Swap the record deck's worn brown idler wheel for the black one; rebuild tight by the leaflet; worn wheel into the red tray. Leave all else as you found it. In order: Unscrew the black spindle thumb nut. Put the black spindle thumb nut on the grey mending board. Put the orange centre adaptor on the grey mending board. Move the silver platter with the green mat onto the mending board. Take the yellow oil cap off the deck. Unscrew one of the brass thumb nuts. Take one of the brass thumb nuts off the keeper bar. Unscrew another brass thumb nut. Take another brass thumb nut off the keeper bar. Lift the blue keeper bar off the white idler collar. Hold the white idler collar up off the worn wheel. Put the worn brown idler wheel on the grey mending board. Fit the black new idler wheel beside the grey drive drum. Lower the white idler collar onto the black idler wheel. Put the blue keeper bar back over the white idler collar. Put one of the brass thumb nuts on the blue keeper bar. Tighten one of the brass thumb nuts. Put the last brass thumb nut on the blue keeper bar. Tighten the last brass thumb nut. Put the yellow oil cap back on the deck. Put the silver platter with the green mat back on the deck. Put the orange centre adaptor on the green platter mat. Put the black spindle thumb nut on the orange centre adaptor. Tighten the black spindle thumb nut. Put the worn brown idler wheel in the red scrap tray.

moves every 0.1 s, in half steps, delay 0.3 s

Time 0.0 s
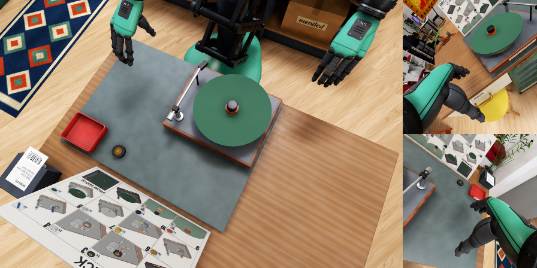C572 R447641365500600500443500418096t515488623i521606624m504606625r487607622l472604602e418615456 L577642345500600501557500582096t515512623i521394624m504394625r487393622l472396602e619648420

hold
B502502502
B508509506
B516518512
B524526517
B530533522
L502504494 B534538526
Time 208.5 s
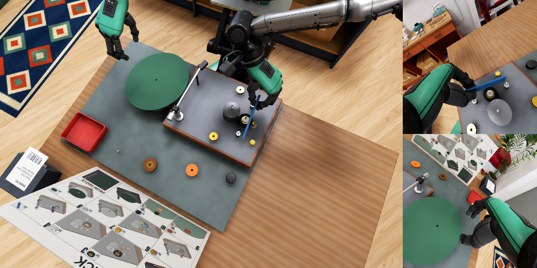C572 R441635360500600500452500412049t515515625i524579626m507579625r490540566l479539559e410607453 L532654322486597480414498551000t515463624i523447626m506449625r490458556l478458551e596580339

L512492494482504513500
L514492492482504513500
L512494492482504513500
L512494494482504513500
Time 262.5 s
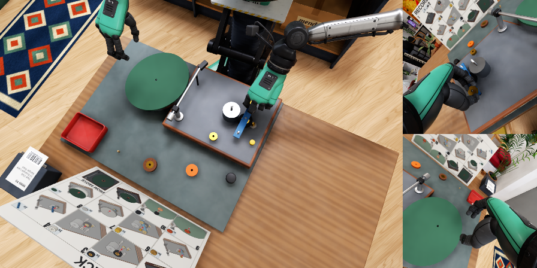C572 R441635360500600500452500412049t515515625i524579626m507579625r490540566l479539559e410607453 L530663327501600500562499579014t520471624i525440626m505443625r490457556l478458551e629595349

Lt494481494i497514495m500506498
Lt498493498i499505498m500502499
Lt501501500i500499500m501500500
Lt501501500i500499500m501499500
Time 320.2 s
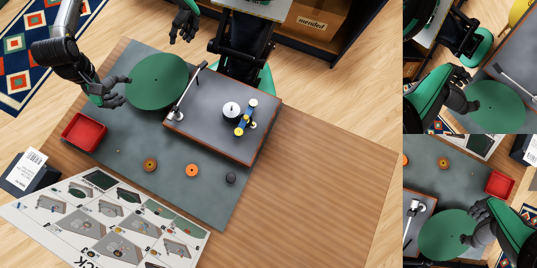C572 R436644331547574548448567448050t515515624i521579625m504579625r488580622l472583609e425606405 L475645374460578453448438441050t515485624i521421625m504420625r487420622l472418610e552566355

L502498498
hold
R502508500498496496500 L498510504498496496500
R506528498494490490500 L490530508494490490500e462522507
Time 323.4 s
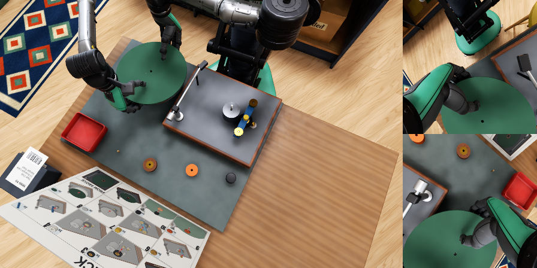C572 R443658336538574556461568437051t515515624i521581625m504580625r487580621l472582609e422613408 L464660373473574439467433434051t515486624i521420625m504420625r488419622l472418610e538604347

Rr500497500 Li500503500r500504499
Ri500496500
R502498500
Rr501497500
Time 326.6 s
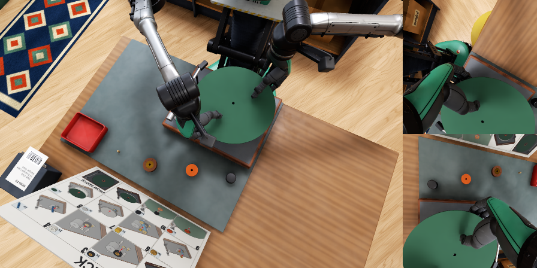C572 R497650306559574533435567464050t515515624i521579626m504580625r487580621l472582609e458607380 L533652330446574460441433456050t515486624i521421625m504420625r488421621l472418610e624604344

Rr501497500
R500500502 L502500502
R500504504i501497499 L500504504500502498500i500501500
R500506504 L500506504i499501500
R500504502 L500506504
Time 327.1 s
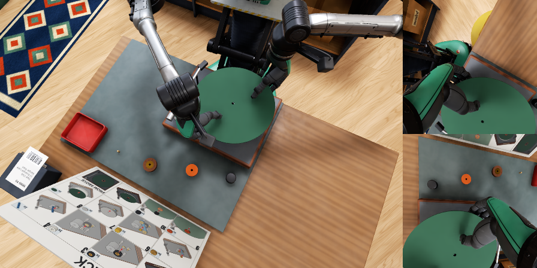C572 R497650306559574533435567464050t515515624i521579626m504580625r487580622l472582609e458607380 L533652330446574460441433456050t515486624i522421625m504420625r488420621l472418610e624604344

R500504502r501498499 L502506502502500500500
R500504502 L502504502
R500504502i499498500 L500504502
R500504502r500499500 L500504504r500503500
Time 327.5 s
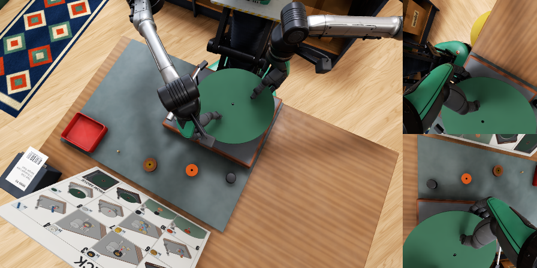C572 R497652306559574533435567464050t515515624i522578625m504580625r487579622l472582609e457608381 L533653330446574460440433456050t515486624i521421625m504420625r488420622l472418610e624605343

R500506502i499499500 L500506502
R500506502r499501500 L500506500
R500504500 L500504500r500498500
R500502500i500501500r500502500
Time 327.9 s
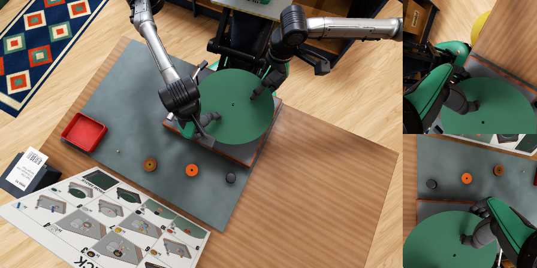C572 R497653306559574532435567464049t515515624i521578625m504580625r488578621l472582609e457609381 L533655330446574460440433456050t515486624i521421625m504420625r488422621l472418610e624606343

hold
Ri501501500 Lr500499500
hold
hold
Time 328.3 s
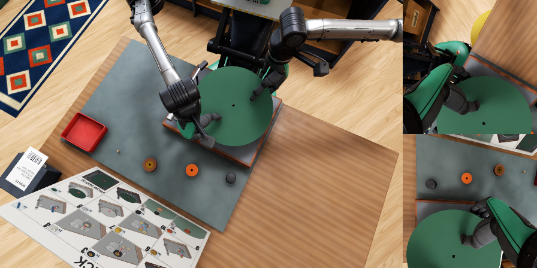C572 R497654306559574533435567464050t515515624i521578625m504580625r488580621l472582609e457609381 L533656330446575461440433456050t515486624i521421625m504420625r488421621l472418610e624606343

R500496500i500500501 L500496500
R500492500 L500492500
R500490500 L500490502
R500488502 L500490502
R500488502 L500490502i500501500
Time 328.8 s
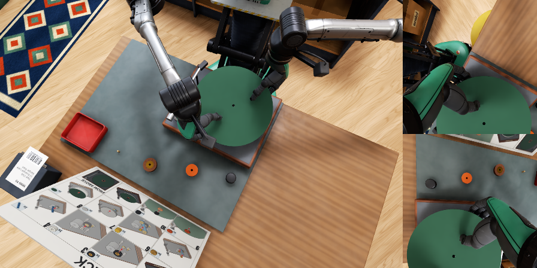C572 R497654306559574532435567464051t515515624i521580626m504580625r488580621l472582609e457609381 L533656330446575461440434456050t515486624i521421625m504420625r488421621l472418610e624606343

R500490502i500498499 L500490500
R500488500 L500488502i500501500
R500486500i499497499r499498500 L500488502
Rr499497500
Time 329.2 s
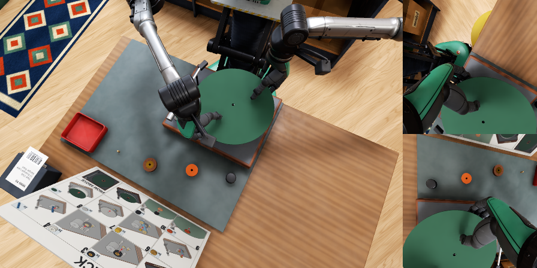C572 R497652306559574533435567464051t515515624i521581626m504580625r488582622l472582609e457608381 L533654330446575461440433456050t515486624i521420626m504420625r488419622l472418610e624605343

Rm500499500r500496500 L502494502r500503500
hold
Lr500504500
Ri500497500r500496500 Lr500504499
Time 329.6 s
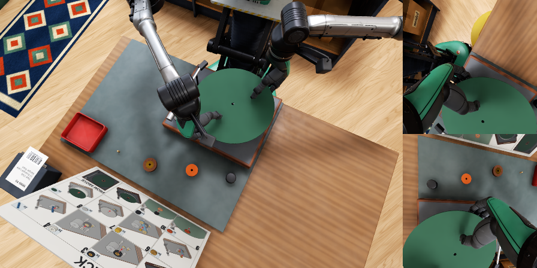C572 R497651306559574533435567464051t515515624i521580625m504580625r487582622l472582609e458607381 L533653330446574460440433456051t515486624i521420626m504420625r488418622l472418610e624605343

L500498504i499503499m500501500r500504499
R498498504r500496499 L498500504r500504499
R498500506 L498500504r500504499
R498500504
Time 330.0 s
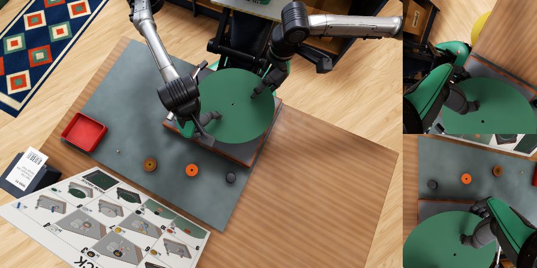C572 R497651306559574533435567464050t515515624i521580625m504579625r487581622l472582609e458607381 L533653330446574460440433456051t515486624i521420626m504420625r487419622l472418610e624605343

Li500502500
Ri501497500 Lm500499500r501504500
hold
Rr501497500 L500498502
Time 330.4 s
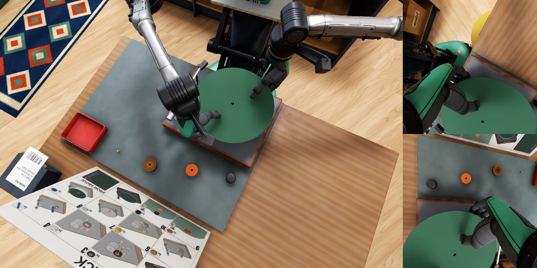C572 R497651306559574533435567464050t515515624i521580625m504579625r487580621l472582609e457608381 L533653330446575460440433456050t515486624i520421625m504421625r487420621l472418610e624605343

R500500502i500497500 L500500502i501503501
R500502502 L500504502
R500504502 L500504502
R500504502r500496499 L500504502
R500504502i499496500 L500504502i499503499
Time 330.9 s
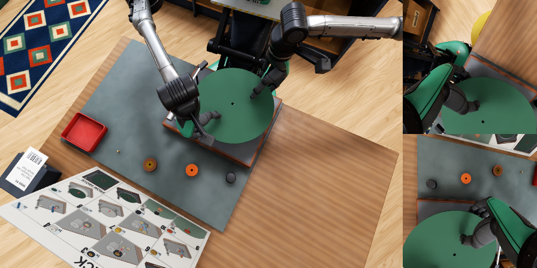C572 R497652306559574533435567464050t515515624i522580626m504579625r488580622l472582609e457608381 L533654330446575461440433456050t515486624i521420626m504420625r488420622l472418610e624605343

R502502502
L502500502r500504500
hold
Ri500497499r500497500
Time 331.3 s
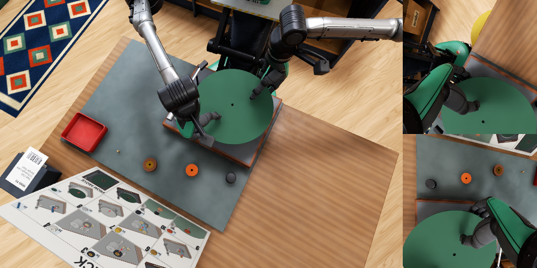C572 R497653306559574533435567464050t515515624i521579626m504579625r488579621l472582609e457609381 L533655330446575461440433456050t515486624i521420626m504420625r488420622l472418610e624606343

L500496502r500504499
R500498502 L500498502
R500502502 L500500502
R500506502 L500506502
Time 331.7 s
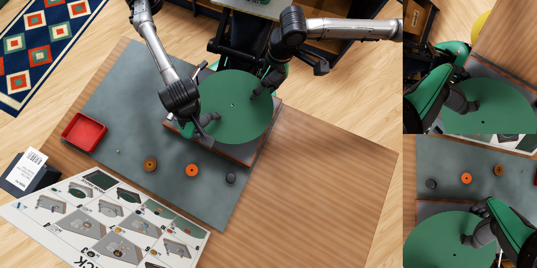C572 R497653306559574533435567464050t515515624i521579625m504579625r488580621l472582609e457609381 L533655330446574461440433456050t515486624i521421625m504420625r488420622l472418610e624606343

R500508502 L500510502
R500512502 L500512502
R500514502 L500512502
R500514502 L500514502
